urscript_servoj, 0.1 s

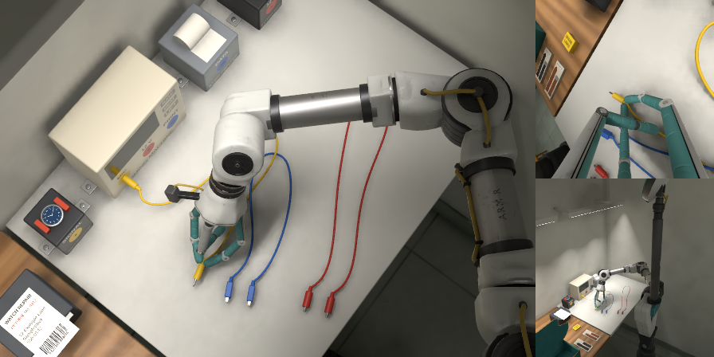R joints 87 56 -93 94 -68 66 -65, 532 -124 869, -5 50 -87, 8 -86 -50, 33, tips 0 54 154, 7 1 198, -7 3 198. Torso joints 302. Base. Camera 289 23 2263, 16 -23 -96, -82 -57 0
servoj([1.5104, 0.9831, -1.6313, 1.6393, -1.1845, 1.1471, -1.1379])
rq_move(207)
set_thumb([0.000, 0.054, 0.154])
set_index([0.007, 0.001, 0.198])
set_middle([-0.007, 0.003, 0.198])
set_torso([0.302])
set_base([0.000, 0.000, 0.0000])

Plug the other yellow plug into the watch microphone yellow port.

servoj([1.5719, 0.9929, -1.6291, 1.6831, -1.1992, 1.1310, -0.9673])
rq_move(204)
set_thumb([0.000, 0.053, 0.155])
set_index([-0.009, 0.002, 0.193])
set_middle([0.008, 0.000, 0.192])
set_torso([0.303])
set_base([0.000, 0.000, 0.0001])
